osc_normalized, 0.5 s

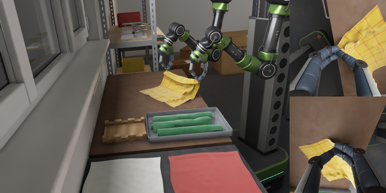R 504 -179 912, 0 0 -100, -99 11 0, 0, tips 0 -3 144, 12 1 145, -12 0 146. L 452 85 912, 0 0 -100, 84 -54 0, 0, tips 0 5 145, 12 -5 146, -12 -6 145. Base. Camera 1187 1172 1370, -33 -86 -39, -92 39 -7

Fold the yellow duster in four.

[0.292, 0.005, 0.032, 0.000, -0.006, 0.024, 1.00, 0.000, 0.000, 0.000, 0.000, 0.000, 0.000, 0.000, 0.000, 0.000, 0.263, 0.072, 0.033, -0.004, 0.005, 0.038, 1.00, 0.000, 0.000, 0.000, 0.000, 0.000, 0.000, 0.000, 0.000, 0.000, 0.000, 0.000, 0.000]
